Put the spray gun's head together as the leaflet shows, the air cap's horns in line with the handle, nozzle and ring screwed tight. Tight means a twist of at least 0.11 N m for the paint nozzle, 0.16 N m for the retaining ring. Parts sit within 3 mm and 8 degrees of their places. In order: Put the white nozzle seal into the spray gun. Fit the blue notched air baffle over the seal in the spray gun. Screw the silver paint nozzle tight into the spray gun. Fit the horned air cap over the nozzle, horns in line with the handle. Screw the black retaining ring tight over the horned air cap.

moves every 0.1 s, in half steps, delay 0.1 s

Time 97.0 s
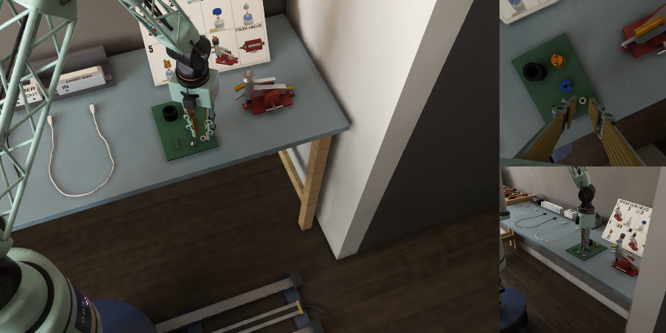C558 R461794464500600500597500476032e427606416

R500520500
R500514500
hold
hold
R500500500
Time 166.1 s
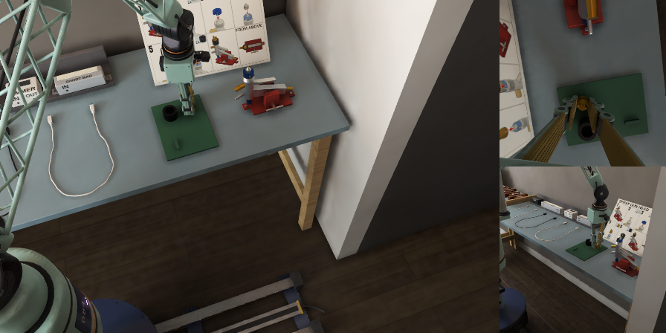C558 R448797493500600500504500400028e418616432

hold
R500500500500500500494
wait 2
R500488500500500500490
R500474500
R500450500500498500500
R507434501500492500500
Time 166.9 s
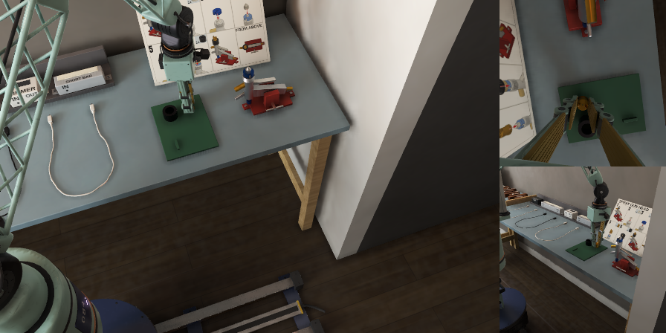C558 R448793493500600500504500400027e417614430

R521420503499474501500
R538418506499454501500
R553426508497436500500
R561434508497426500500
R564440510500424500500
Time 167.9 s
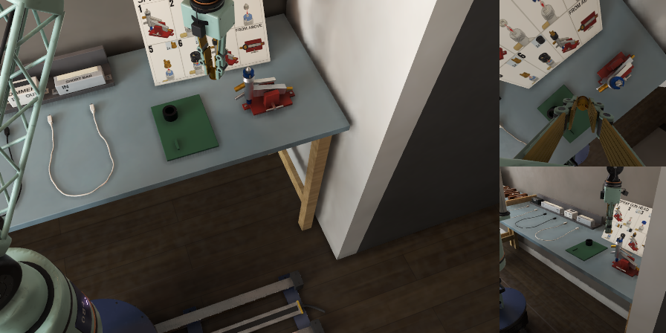C558 R473757497499600500590501457027e422604416

R567450510500424500500
R567458510500426500500
R565472509501432499500
R561486508500442497500
R551500507500454497500
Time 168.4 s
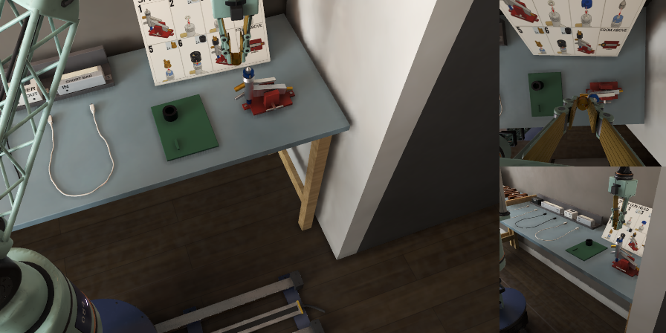C558 R490746499499600500597501522027e429606414

R540510507501466499500
R524520503501480499500
R510526501501490499500
R501526501
R500518500
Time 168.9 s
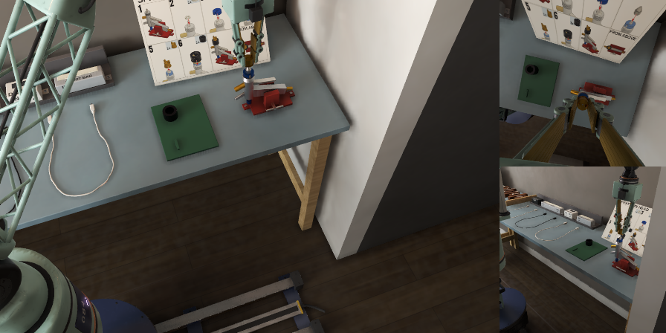C558 R497750500499600500590501544027e435611416

R500508500
hold
hold
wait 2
R500508500500500500504
R500516500
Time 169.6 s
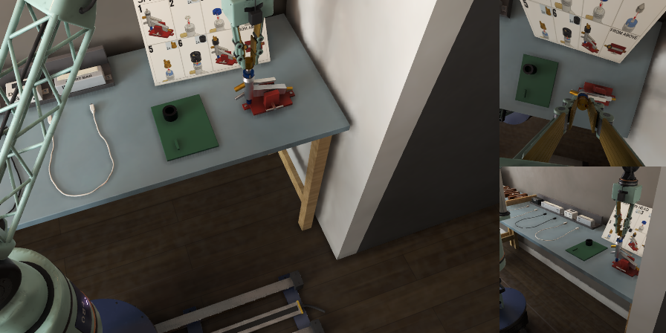C558 R497751500500600500590501544027e435612417

R500520500
R500514500
R500514500501500499500
R500516500
R500516500
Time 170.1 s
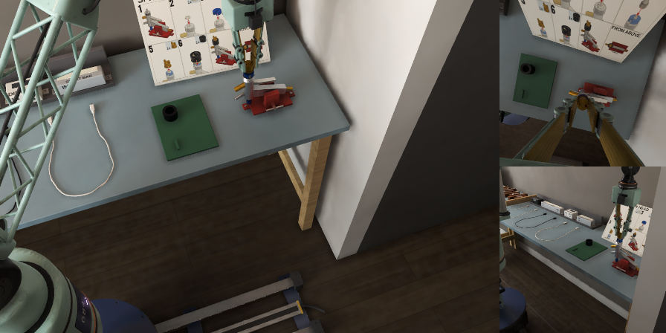C558 R497755500500600500590500544027e435613418

R500512500
R500508500
hold
hold
R500504500500500500515
hold
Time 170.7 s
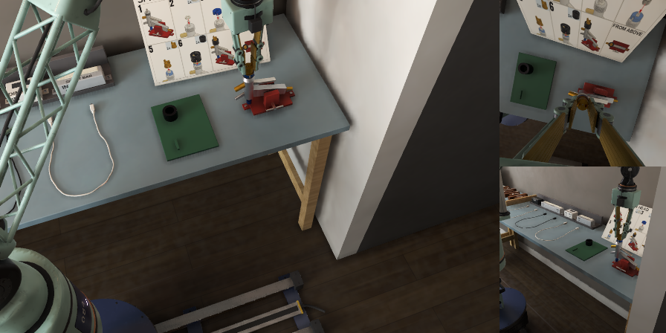C558 R497758500500600500590500544027e436614418

hold
hold
hold
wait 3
R500490500500500500518
R500476500
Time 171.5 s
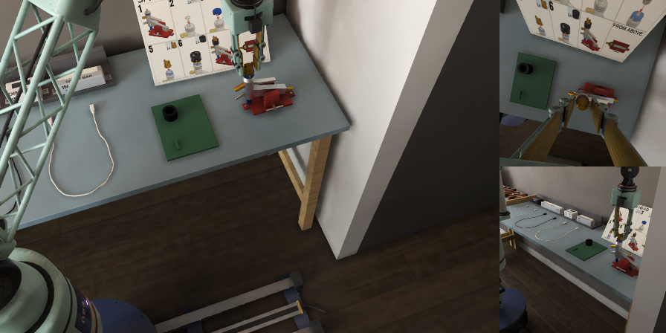C558 R497758500500600500590500544043e436614419

R496454499500498500500
R486442498500494500500
R461448491500486500500
R437468488499478501500
R415496483497468500500
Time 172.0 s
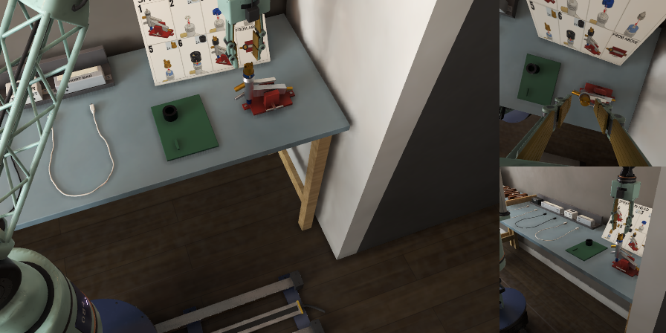C558 R493747500500600501588499548061e431608415

R402520482497462500500
R400540481499460501500
R405552482499460501500
R409558481499462501500
R409562481500462503500
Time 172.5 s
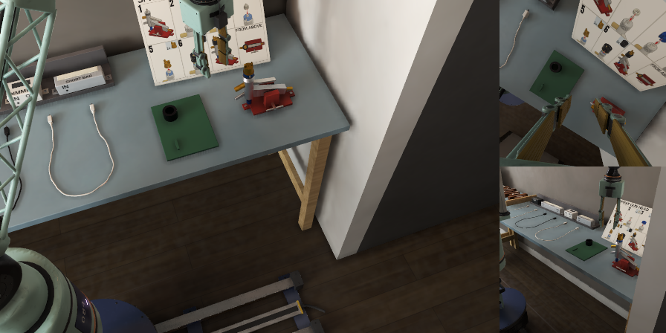C558 R470753495501600500567499574061e419600413

R412564480499460504500
R412564483499460504500
R413562485499462501500
R417560483499464501500
R424556484500468503500
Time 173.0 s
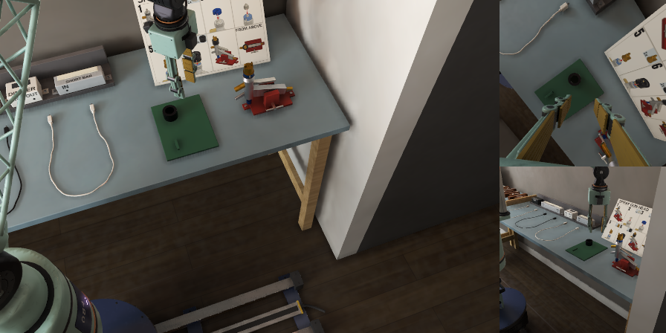C558 R446770490501600500537500593061e410600417

R440554488500474503500
R464548491500484503500
R484546496
R496536499500498503500
R497524500
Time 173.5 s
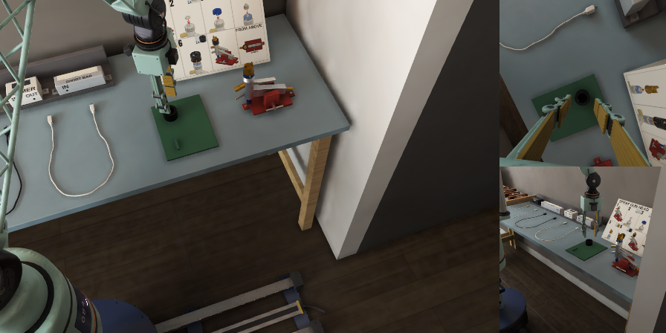C558 R433784488501600500518500598061e406604424

hold
R500502500
hold
hold
hold
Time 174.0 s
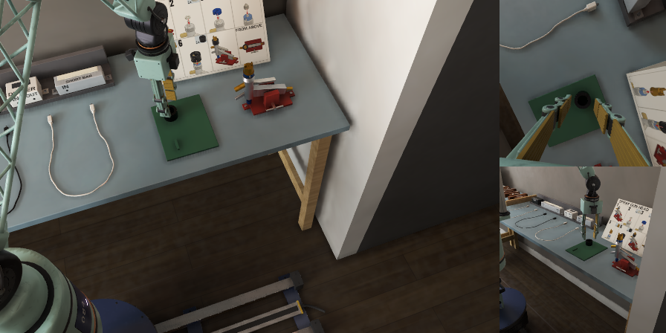C558 R433787488500600500517500599061e407605426

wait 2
R500508500
R500516500
R500528500
R499534499
R500532500
